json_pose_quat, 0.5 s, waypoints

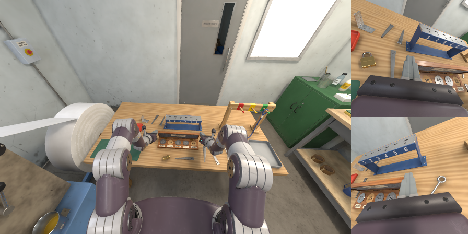R 621 -182 962, 87 23 -43, 15 -97 -21, 0. L 630 183 962, 86 -27 -44, -19 -96 21, 0. Base. Camera 28 3 1703, 73 3 -69, 4 -100 0
{"right": {"position": [0.621, -0.182, 0.962], "rotation": [0.129, -0.847, -0.009, -0.516], "gripper": 0.000}, "left": {"position": [0.630, 0.183, 0.962], "rotation": [0.143, 0.848, -0.028, 0.509], "gripper": 0.000}, "base": [0.000, 0.000, 0.000]}

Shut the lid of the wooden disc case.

{"right": {"position": [0.569, -0.179, 0.929], "rotation": [0.140, -0.875, 0.001, -0.463]}, "left": {"position": [0.577, 0.182, 0.929], "rotation": [0.150, 0.876, -0.021, 0.458]}}
